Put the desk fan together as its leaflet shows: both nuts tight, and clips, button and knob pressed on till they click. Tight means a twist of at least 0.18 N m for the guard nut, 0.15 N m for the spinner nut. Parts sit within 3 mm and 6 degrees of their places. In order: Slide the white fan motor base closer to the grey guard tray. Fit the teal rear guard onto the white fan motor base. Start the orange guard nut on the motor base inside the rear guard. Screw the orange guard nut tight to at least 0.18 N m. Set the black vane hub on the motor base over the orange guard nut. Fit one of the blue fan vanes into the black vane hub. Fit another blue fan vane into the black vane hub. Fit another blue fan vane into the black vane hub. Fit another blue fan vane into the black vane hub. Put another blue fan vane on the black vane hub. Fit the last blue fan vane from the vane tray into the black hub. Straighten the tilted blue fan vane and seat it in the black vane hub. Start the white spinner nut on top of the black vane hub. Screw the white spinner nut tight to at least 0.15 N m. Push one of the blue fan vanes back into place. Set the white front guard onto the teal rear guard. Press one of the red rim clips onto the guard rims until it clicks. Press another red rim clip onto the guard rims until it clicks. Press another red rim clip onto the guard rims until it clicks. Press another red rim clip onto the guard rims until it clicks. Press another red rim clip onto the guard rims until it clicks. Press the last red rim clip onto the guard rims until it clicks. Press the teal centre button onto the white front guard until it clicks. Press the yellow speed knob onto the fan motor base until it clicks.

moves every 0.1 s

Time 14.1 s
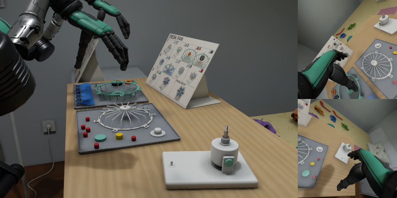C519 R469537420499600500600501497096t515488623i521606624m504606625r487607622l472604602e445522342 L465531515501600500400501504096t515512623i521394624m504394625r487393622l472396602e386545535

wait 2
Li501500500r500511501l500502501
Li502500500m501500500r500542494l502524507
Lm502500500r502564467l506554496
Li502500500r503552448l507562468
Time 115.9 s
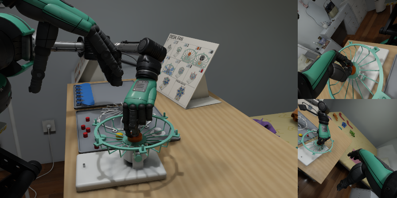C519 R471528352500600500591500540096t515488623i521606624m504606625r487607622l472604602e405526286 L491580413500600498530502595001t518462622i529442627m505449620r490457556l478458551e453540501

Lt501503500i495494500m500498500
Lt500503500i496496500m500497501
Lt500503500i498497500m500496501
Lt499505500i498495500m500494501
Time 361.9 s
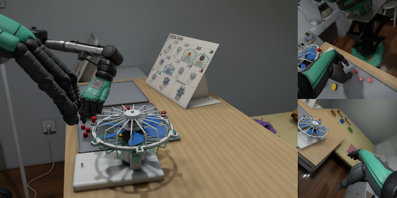C519 R463528318500600500591500540096t515488623i521606624m504606625r487607622l472604602e395526252 L449591455480598506527500596011t515472624i515435626m506457574r490460566l478461559e394535506

L494526501
L495523501
L496517501
L497513501
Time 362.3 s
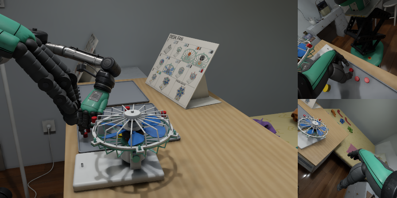C519 R463528318500600500591500540096t515488623i521606624m504606625r487607622l472604602e395526252 L447600455480598506527500596011t515472624i515435626m506457574r490460566l478461559e393536506

L497512501
L498508500
hold
hold
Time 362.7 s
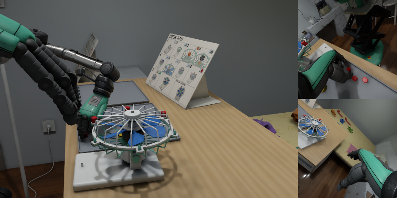C519 R463528318500600500591500540096t515488623i521606624m504606625r487607622l472604602e395526252 L447604455480598506527500596011t515472624i515435626m506457574r490460566l478461559e393537506

Lt500498500i500503500
Lt500496500i500505500
Li500505500
Lt500496500i500506500
Lt500497500i501506500
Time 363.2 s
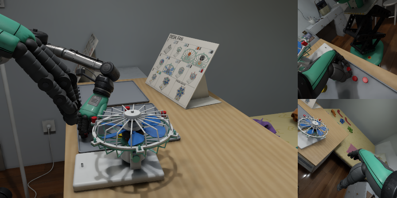C519 R463528318500600500591500540096t515488623i521606624m504606625r487607622l472604602e395526252 L447603455480598506527500596005t515468624i515439626m506456574r490460566l478461559e393537506

Lt500499500i501504500
Lt501497499i501505498
Lt501492498i501508497m500500497r500499498l501499498
Lt501488496i501510495r500500497
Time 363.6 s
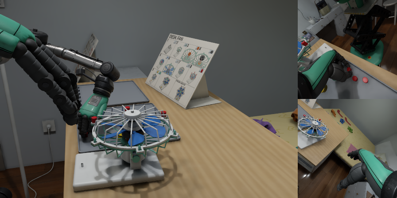C519 R463528318500600500591500540096t515488623i521606624m504606625r487607622l472604602e395526252 L447603455480598506527500596004t515468624i516442625m506456573r490460565l479461559e393537506

Li501509496m500500497l501499497
Lt501489497i501508497m500500497r500500497
Lt501494499i501505499m500500497r500500497l500500498
Lt501495499i501504499m500500497r500500497l500500498
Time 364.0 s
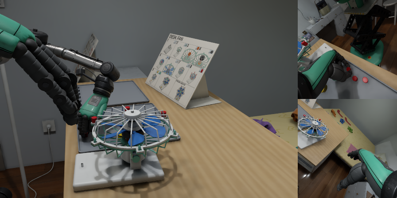C519 R463528318500600500591500540096t515488623i521606624m504606625r487607622l472604602e395526252 L447603455480598506527500596003t515467624i516442625m506456570r490460562l479460556e393537506

L500499500m500500497r500499497l500500498
L501495500l500499498
L502489500500501500500
L502479499501505500500
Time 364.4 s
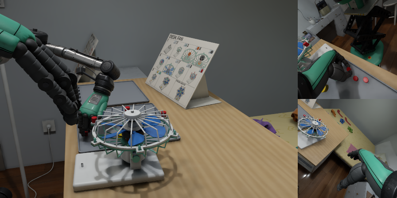C519 R463528318500600500591500540096t515488623i521606624m504606625r487607622l472604602e395526252 L447601455480598506527500596003t515467624i516442625m506456567r490459559l479459553e393536506

L501467498501510500500
L501454498500519500500i500506499
L501445496500527500500t501493498
L504443486501533500500t501492498i501508498m500500499r500499499
